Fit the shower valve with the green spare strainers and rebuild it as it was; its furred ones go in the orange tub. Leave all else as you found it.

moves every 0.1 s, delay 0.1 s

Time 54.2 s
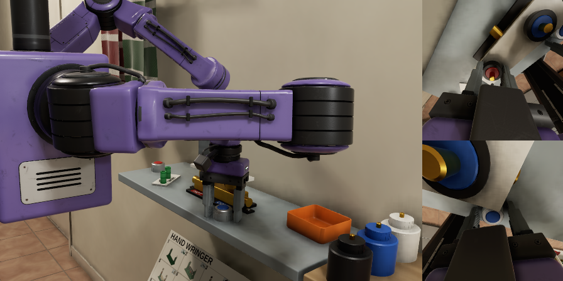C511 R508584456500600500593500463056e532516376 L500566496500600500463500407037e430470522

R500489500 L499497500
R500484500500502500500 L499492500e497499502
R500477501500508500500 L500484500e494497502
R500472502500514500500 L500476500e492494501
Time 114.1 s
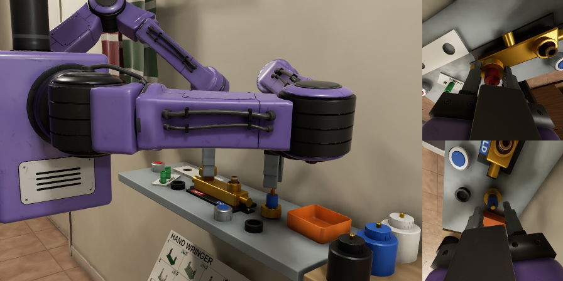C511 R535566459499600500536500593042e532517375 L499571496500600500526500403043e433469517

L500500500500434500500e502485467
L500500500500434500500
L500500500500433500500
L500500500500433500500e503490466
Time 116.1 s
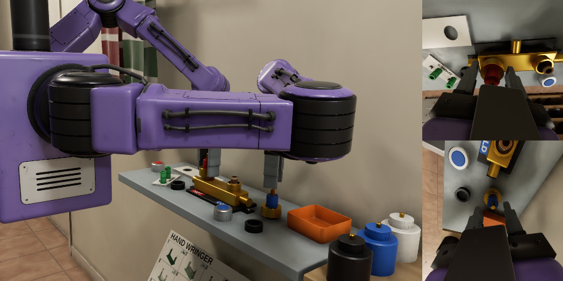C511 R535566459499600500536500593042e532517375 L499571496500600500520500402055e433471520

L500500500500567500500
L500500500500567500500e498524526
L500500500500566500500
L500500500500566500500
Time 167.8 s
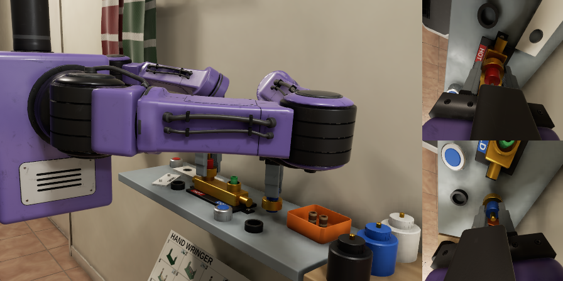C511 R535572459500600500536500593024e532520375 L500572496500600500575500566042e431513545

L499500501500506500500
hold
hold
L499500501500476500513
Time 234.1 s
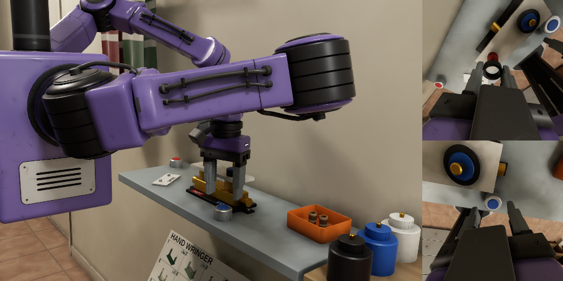C511 R508574456500600500589500454056e531505377 L499554496499600500462500407037e426471527

hold
L500500500
hold
hold
R500500500
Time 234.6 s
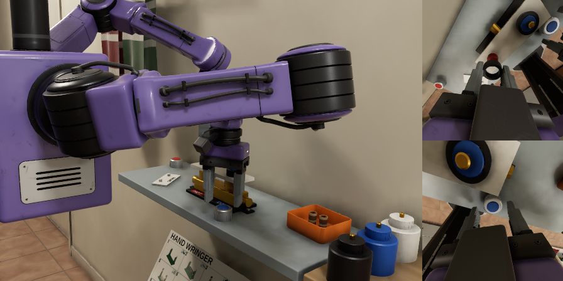C511 R508576456500600500593500462056e531506377 L499554496500600500462500407037e426471527

hold
hold
L499500500
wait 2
L500500500
hold
R500502500 L500501500
R500512500 L500506500
R500522500 L500512500
R500523500 L501517500
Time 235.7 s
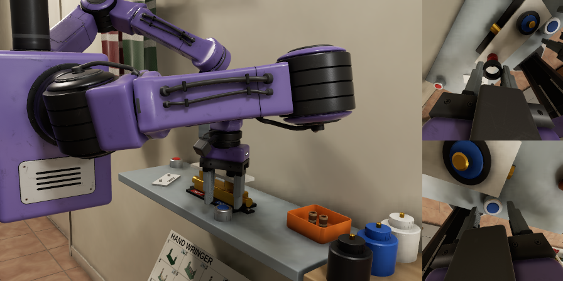C511 R508580456501600500593500462056e532508377 L499556496500600500462500407037e427472527

R500518500e502513500 L501519500
Re501508500 L500520500500499499500
L499518500
L499515499
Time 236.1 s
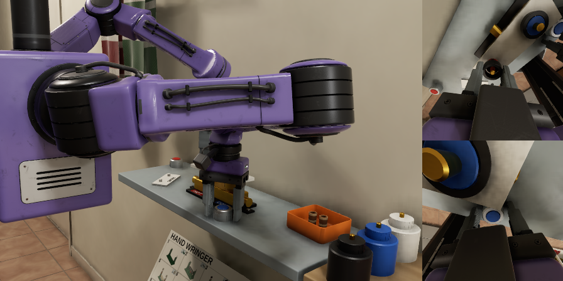C511 R508584456500600500593500462056e532511378 L499563496500600500463500407037e429474527

L500512500
L500508500
hold
hold
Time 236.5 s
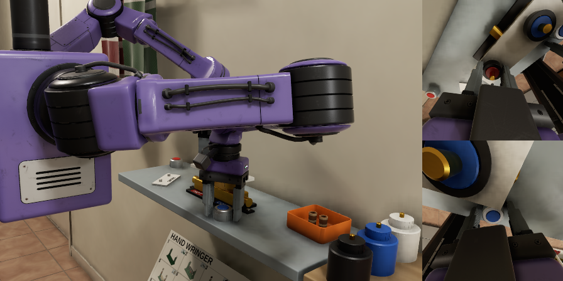C511 R508584456501600500593500462056e532511378 L499566496501600500463500407037e430475528

R500501500500500501460
R500501500500500501460
R500500500500500500460
R500500500500500500490
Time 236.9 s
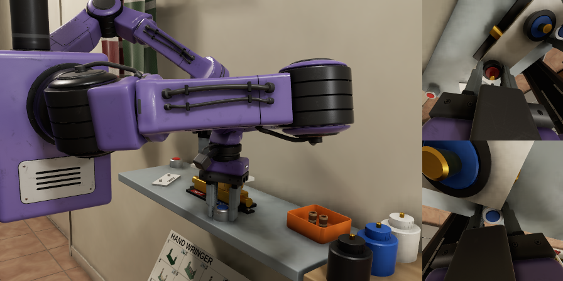C511 R508584456500600500593500462038e532511377 L499566496501600500463500407037e430475528

R500500500500500500490 L500502500501500501519
R501497500500502500490
R501493500500504500500
R500485500500505500500
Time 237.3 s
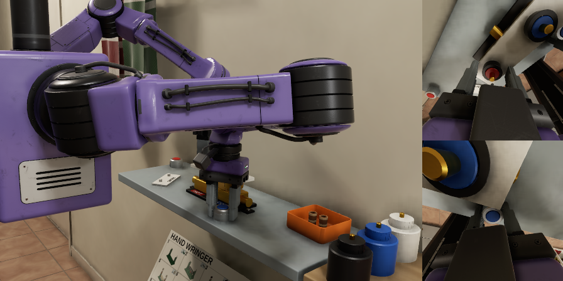C511 R508583456500600500592500461038e532510377 L500566496500600500463500407056e431475527

R499478500500506500500 L499498500
R500468501500506500500 L499495500
R501461502500506500500e496481498 L500491500499499500500
R503455508499506500500e496478504 L500482501499493500500
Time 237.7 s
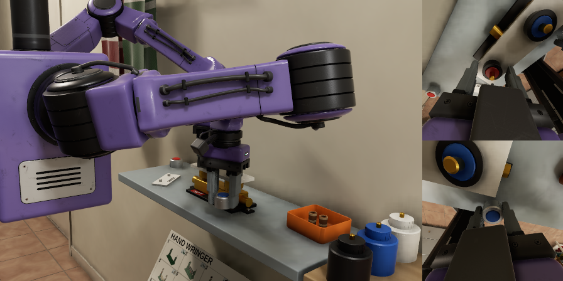C511 R508573456500600501589500454038e531504376 L499565496500600500463500407056e430474527

R505454515499506500500e495476512 L498476504500486500500
R509457525499506500500e495476521 L493475517500481500500
R512464533500506500500e496482527 L487481533500479500500
R514474537500506500500 L481493548500479500500e470496519
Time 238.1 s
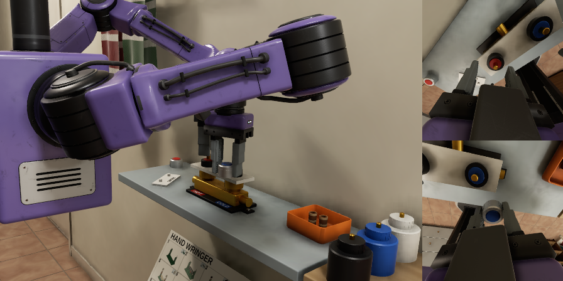C511 R511558463500600500585500447038e529496382 L497557501500600500483500402056e424470527

R513485537500506500500 L478505556500479500500e470501523
R511493531501506500500 L477514559500479500500e472506523
R508498522501505499500 L477518559500479501500e474507521
R505499512 L477521558501479501500e476509519
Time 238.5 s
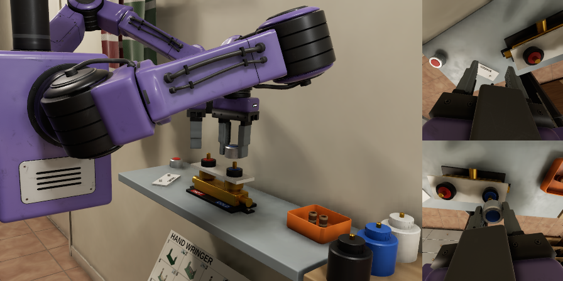C511 R514554475500600500581500441038e528494393 L488560521500600500509499400056e413471535

R502500504 L478523557501480500500
R500500501500501500500 L478525556501479500500
R500500500 L478525556500479500500
L480524551500479500500e486512513
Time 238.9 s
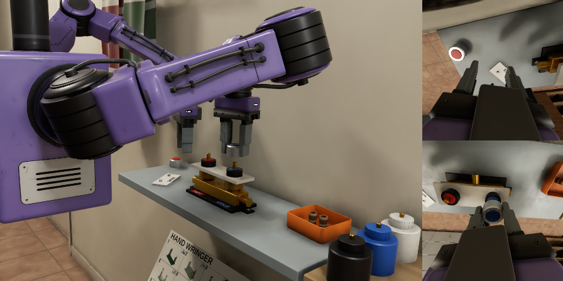C511 R515554477500600500580500440038e527494394 L480569541500600500535500406056e405475541

L483522544500480500500e489512512
R500500499 L487517534501480500500e494508507
L490512524501480501500e498504503
L495506513501486500500e500501500
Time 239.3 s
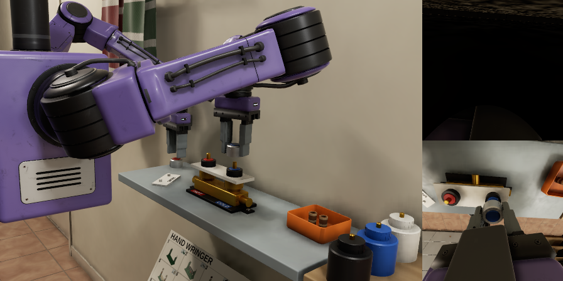C511 R515554477500600500580500440038e527494394 L474576555500600500557500418056e402478544

L498502505
hold
hold
hold
R500507500 L500512500
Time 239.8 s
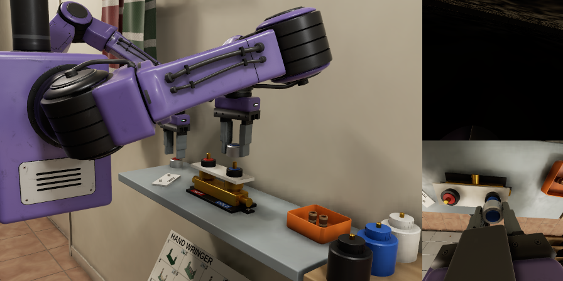C511 R515554476500600500580500440038e527494394 L473576556500600500562500421056e402478544

R500513500 L500522500500500501500
R500517500 L500525500
R500515500 L500518500
R500513500501500500500 L500509500
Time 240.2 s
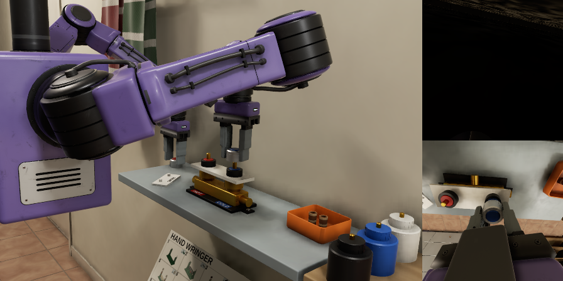C511 R515558476500600500580500440039e528496394 L473583556499600500562500421056e405481545

R499513500
R500512500
R500511500 L500500500500500500460
R500513500 L500501501500500500460
